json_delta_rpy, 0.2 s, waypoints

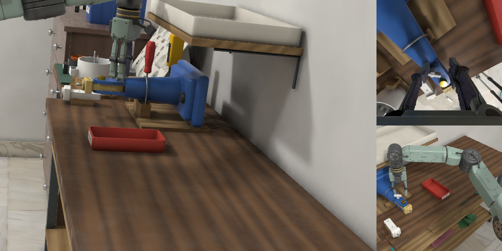R 773 225 141, 0 0 -100, -47 -88 0, 44. Camera 687 -1440 471, 17 95 -27, 98 -14 13

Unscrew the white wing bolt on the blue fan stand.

{"arm": {"position": {"x": -30.0, "y": 16.7, "z": 0.1}, "rotation": {"roll": 0.0, "pitch": -0.2, "yaw": -0.9}, "grip": 0.37}}
